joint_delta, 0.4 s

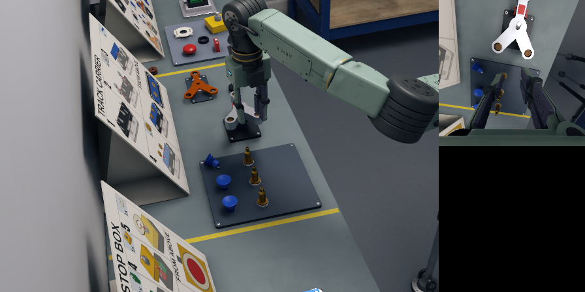R joints -41 112 77 96 67 100 21, 706 -96 114, 0 0 -100, -98 -17 0, 34. Torso joints 585. Camera 929 915 923, -11 -75 -66, -97 21 -8

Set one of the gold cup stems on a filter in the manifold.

R468473520490533490554500
